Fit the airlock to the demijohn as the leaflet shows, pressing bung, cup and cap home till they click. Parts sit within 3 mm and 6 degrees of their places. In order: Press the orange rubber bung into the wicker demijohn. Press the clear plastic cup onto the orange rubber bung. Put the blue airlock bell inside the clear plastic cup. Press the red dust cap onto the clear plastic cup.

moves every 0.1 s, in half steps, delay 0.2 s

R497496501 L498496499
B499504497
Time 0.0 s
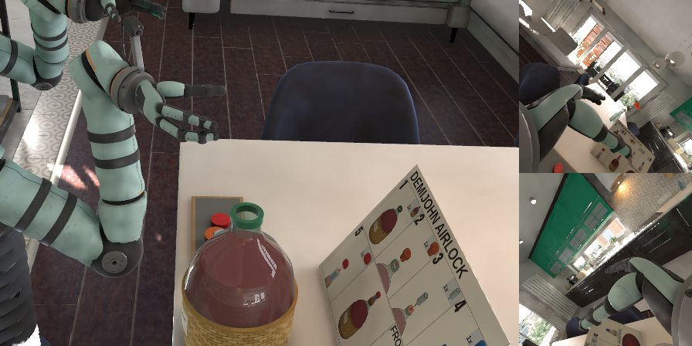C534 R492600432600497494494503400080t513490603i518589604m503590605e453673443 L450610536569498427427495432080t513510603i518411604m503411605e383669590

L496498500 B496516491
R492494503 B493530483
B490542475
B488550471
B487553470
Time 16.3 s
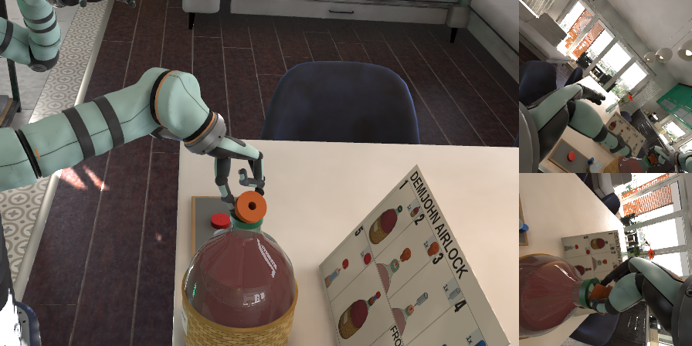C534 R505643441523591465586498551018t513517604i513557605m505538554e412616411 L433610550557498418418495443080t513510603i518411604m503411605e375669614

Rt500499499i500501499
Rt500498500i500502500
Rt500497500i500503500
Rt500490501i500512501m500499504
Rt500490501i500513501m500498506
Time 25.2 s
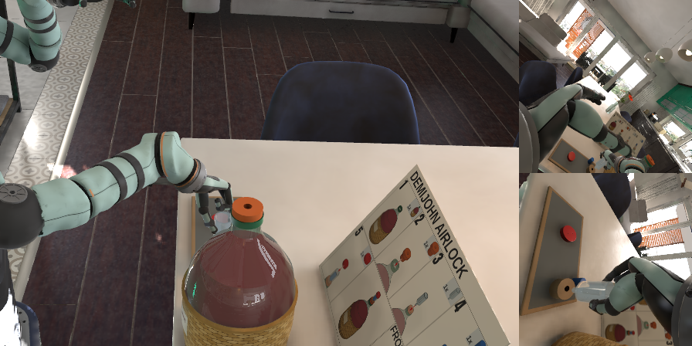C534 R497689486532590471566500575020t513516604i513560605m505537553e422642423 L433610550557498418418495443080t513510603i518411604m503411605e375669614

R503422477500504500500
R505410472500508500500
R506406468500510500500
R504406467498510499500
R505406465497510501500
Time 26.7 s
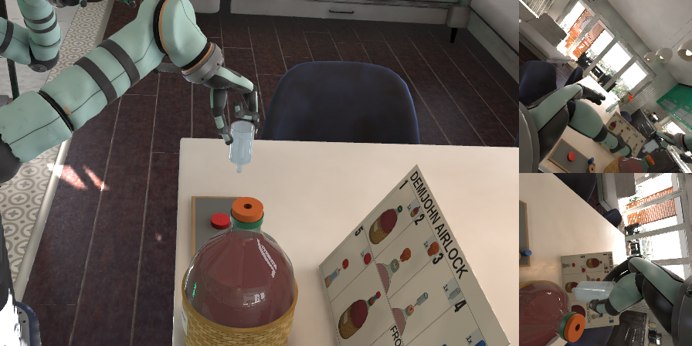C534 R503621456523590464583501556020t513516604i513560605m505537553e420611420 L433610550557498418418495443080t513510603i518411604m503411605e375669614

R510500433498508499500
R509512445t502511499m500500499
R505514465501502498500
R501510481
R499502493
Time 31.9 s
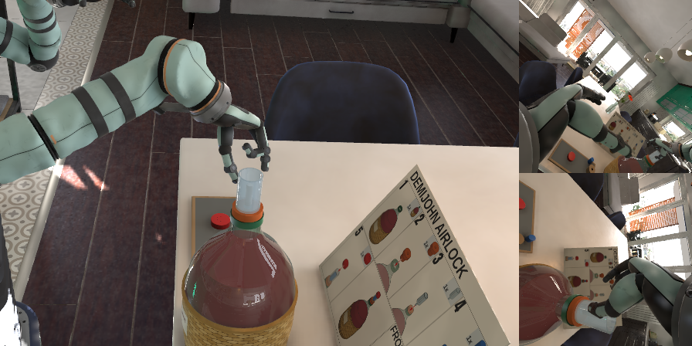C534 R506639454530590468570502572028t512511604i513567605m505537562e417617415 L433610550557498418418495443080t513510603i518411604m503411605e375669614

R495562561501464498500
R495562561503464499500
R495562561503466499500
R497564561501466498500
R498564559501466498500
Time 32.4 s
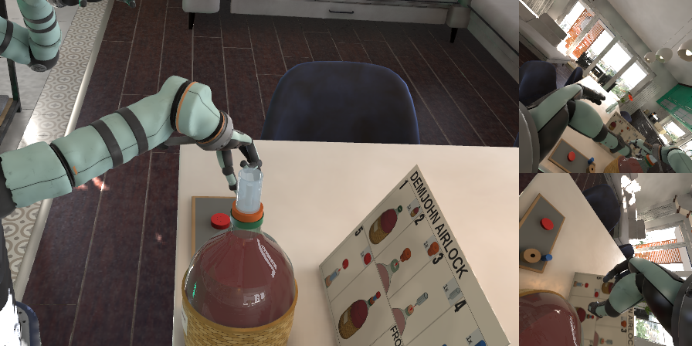C534 R506656470539590479545501589028t512511604i513567605m505536562e420627418 L433610550557498418418495443080t513510603i518411604m503411605e375669614

R498564558500468500500
R496570552500472500500
R496576543501480498500
R496584533501490498500
R497590525
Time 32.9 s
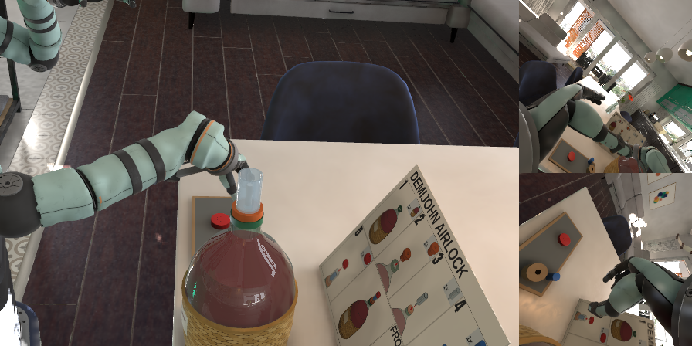C534 R507679486544589491519500598028t512511604i513567605m505536562e424641426 L433610550557498418418495443080t513510603i518411604m503411605e375669614

R498590521
R497584518500500500500
R497560514
R496536509
R495516507
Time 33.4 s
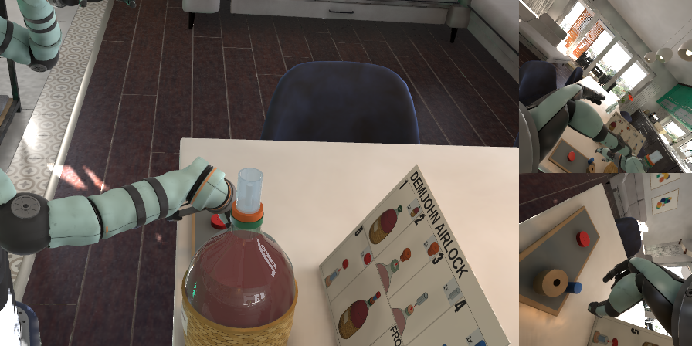C534 R507700490544589492518500598028t512511604i513567605m505536562e424653432 L433610550557498418418495443080t513510603i518411604m503411605e375669614

hold
hold
hold
R500506500
R501518498
R500528500
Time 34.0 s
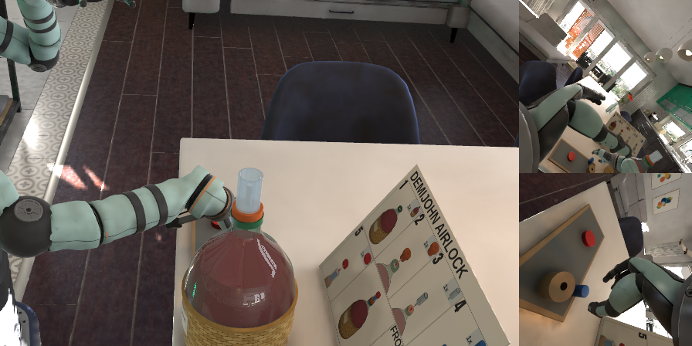C534 R507703491544589492518500598028t512511604i513567605m505536562e424655433 L433610550557498418418495443080t513510603i518411604m503411605e375669614

R498532499501500498500
R498524499
R497516501
hold
hold
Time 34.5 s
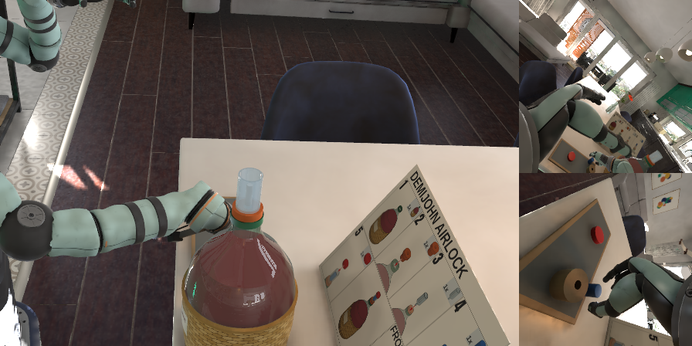C534 R507711490545589492518500598028t512511604i513567605m505536562e423659435 L433610550557498418418495443080t513510603i518411604m503411605e375669614

R497496501
hold
Rt501502500i500498500
Rt501505500i500495500
hold
Rt500504500i500495500
Rt500503500i500496500
Rt500503500i500496500
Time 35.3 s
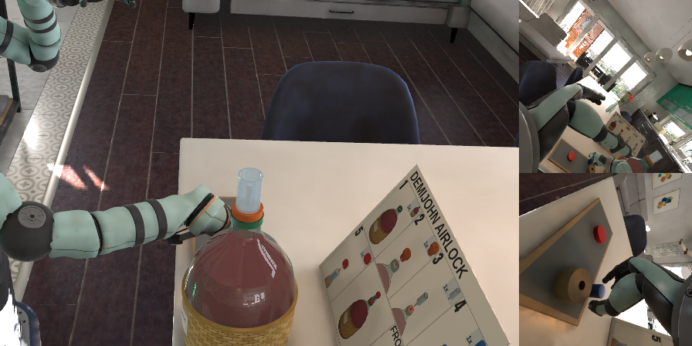C534 R507711490545589492518500598022t513515604i513563605m505536562e423659435 L433610550557498418418495443080t513510603i518411604m503411605e375669614

Rt500503500i500496500
Rt500503500i500496500
Rt500503500i500496500
Rt500503500i500496500
Rt500503500i500496500
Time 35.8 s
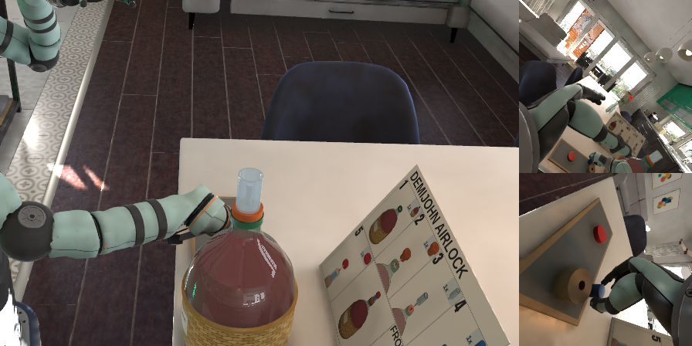C534 R507711490545589492518500598015t513519604i513558605m505536562e423659435 L433610550557498418418495443080t513510603i518411604m503411605e375669614

Rt500503500i500496500
Rt500503500i500498500
Ri500497499
R497494501m500500498
R497480501t500504499i500495499m500500497e505486498
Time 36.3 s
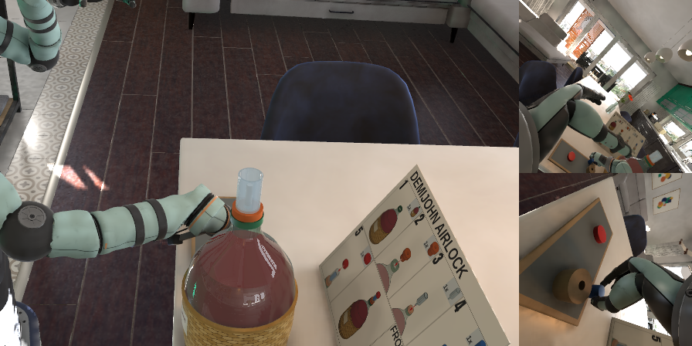C534 R507711490545589492518500598011t513522604i513554606m505536562e423659435 L433610550557498418418495443080t513510603i518411604m503411605e375669614

R497464501
R496456500m500500497
R498458499
R497474501
hold
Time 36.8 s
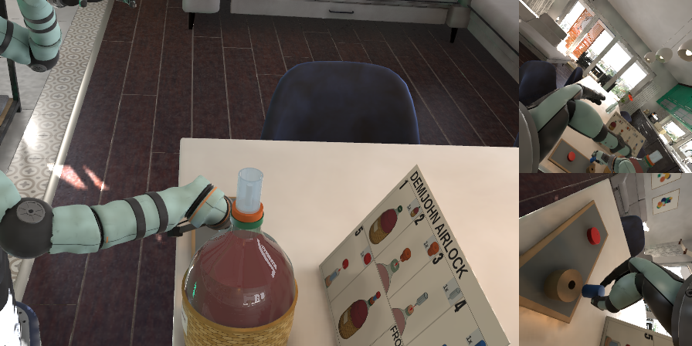C534 R507704490545589492518500598011t513522604i513553605m505537559e424654433 L433610550557498418418495443080t513510603i518411604m503411605e375669614

hold
R498496499
R498492499
R496480499
R496464494500502500500
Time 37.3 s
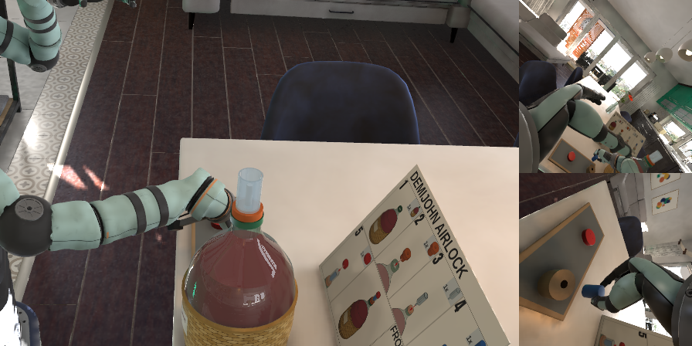C534 R507702490545589492518500598011t513522604i513553605m505537558e424654433 L433610550557498418418495443080t513510603i518411604m503411605e375669614

R497438486500508500500
R497414480500512500500
R496404473500518500500
R497402469500522500500
R497398469500522500500
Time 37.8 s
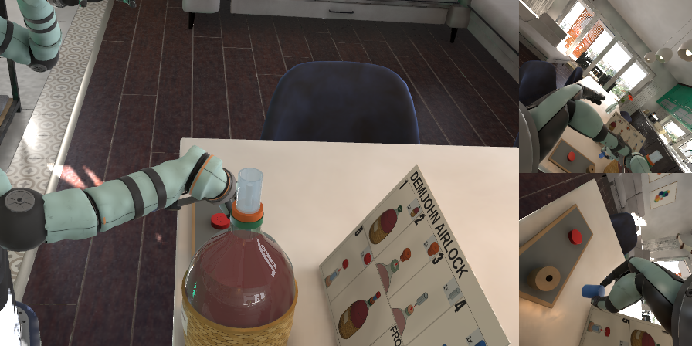C534 R507685485544589488527500596011t513522604i513553605m505537558e423644426 L433610550557498418418495443080t513510603i518411604m503411605e375669614

R497400469499522502500
R497400469499524502500
R497398469500524500500
R497398469500522500500
R498398467500524500500
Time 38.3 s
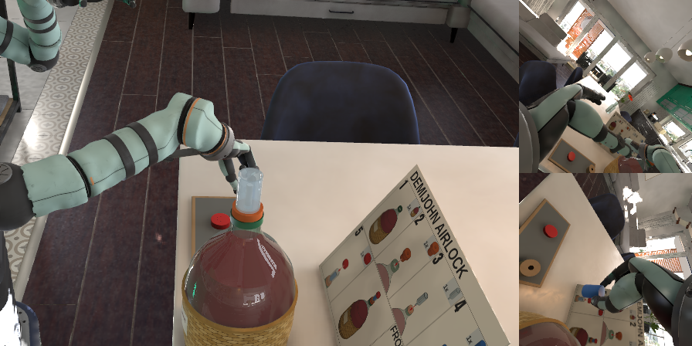C534 R507658476540589479548500588011t513522604i513553605m505537558e422629421 L433610550557498418418495443080t513510603i518411604m503411605e375669614

R496400466500524500500
R497400469500522500500
R497398469498524499500
R497400469498524499500
R497408464500524500500
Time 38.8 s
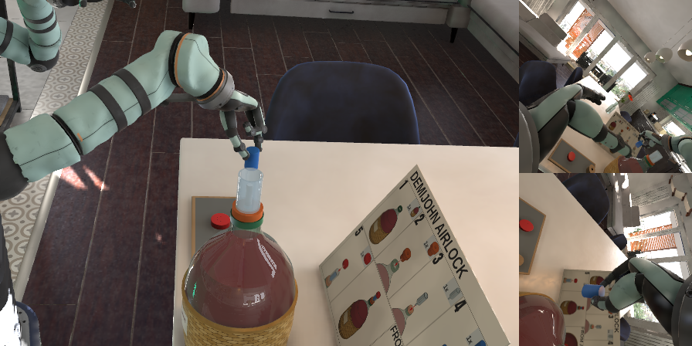C534 R507631466534589471566499575011t513522604i513553605m505537558e422617421 L433610550557498418418495443080t513510603i518411604m503411605e375669614

R497420454500526500500
R497444438498528499500
R497470428498528499500
R496496429500522500500
R496512440498512499500
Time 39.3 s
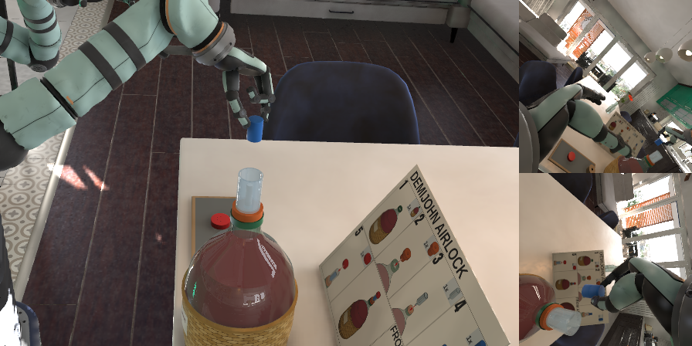C534 R506613449525590463584500554011t513522604i513553605m505537558e421609422 L433610550557498418418495443080t513510603i518411604m503411605e375669614

R496514457498506499500
R496510477
R496504494
hold
hold
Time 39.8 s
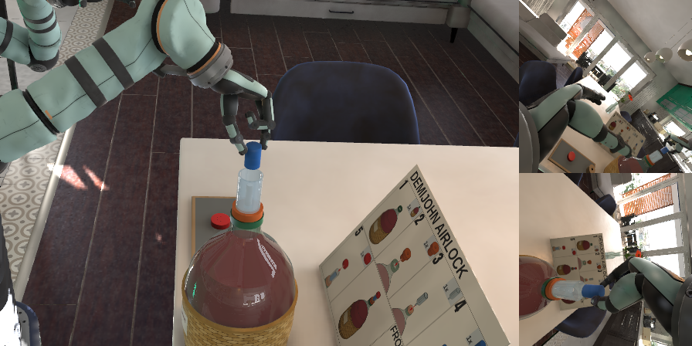C534 R506617440523589462586500551011t513522604i513553605m505537558e417610417 L433610550557498418418495443080t513510603i518411604m503411605e375669614

hold
R496502500
R496508500t499504499m500500499
R496512500
R497516501
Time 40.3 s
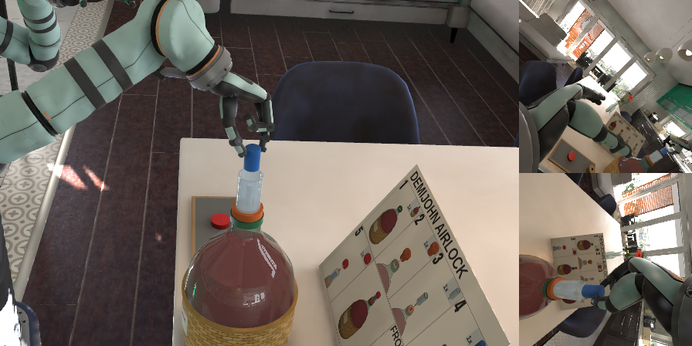C534 R506619440523589461586500551011t513522604i513553605m505537558e417610417 L433610550557498418418495443080t513510603i518411604m503411605e375669614

R497520501
R497522501
R497520503
R495516502
R496508500
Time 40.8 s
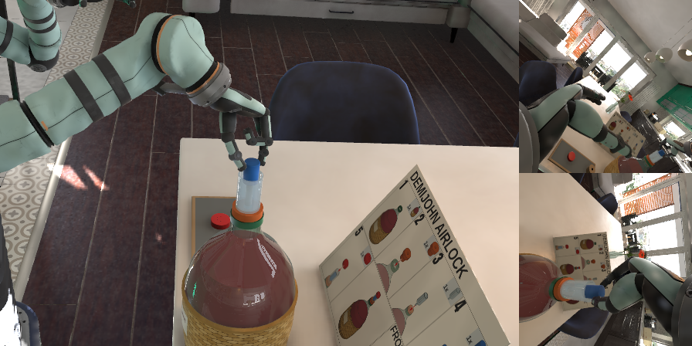C534 R506625441523589461586500551011t512522604i513553605m505537557e416612415 L433610550557498418418495443080t513510603i518411604m503411605e375669614

hold
hold
Rt501503499i501497499
Rt500501500i500499500
Rt500499500i500501500
Rt500499500i500502500
